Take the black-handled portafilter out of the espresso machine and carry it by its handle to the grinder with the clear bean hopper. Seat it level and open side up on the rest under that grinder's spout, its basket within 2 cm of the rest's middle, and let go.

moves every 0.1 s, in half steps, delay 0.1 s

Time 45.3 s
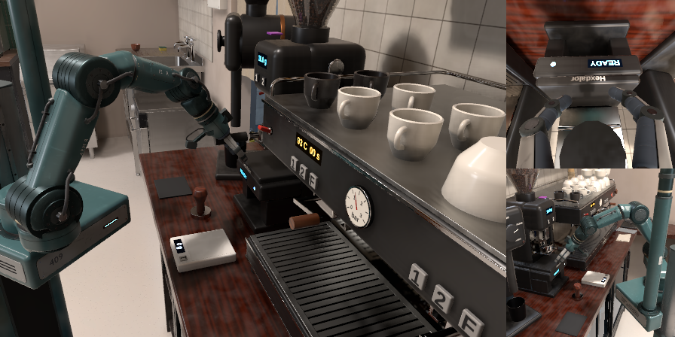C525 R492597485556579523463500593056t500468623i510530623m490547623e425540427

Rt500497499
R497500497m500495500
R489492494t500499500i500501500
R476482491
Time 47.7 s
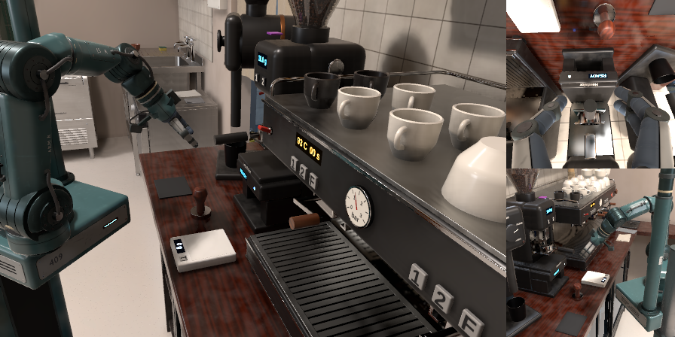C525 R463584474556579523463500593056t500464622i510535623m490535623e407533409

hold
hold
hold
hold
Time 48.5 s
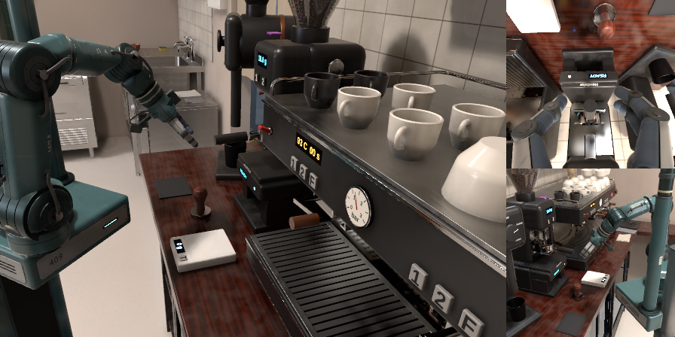C525 R463584474556579523463500593056t500464622i510535623m490535623e407533409

hold
hold
hold
hold
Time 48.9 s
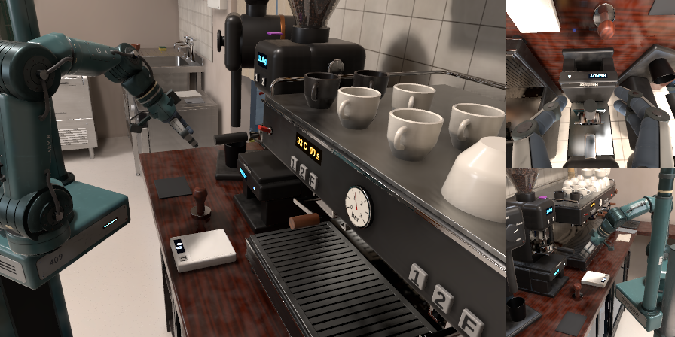C525 R463584474556579523463500593056t500464622i510535623m490535623e407533409

done
